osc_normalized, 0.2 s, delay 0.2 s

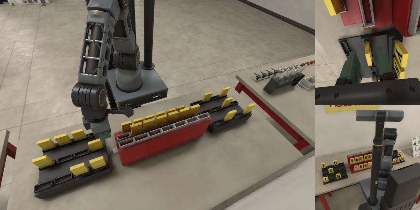R 393 -199 153, 0 0 -100, 100 -4 0, 32. Base. Camera 730 -173 658, -57 32 -76, 42 91 6

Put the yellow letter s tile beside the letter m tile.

[-0.013, -0.071, -0.039, 0.000, 0.000, 0.000, 0.32, 0.000, 0.000, 0.000]
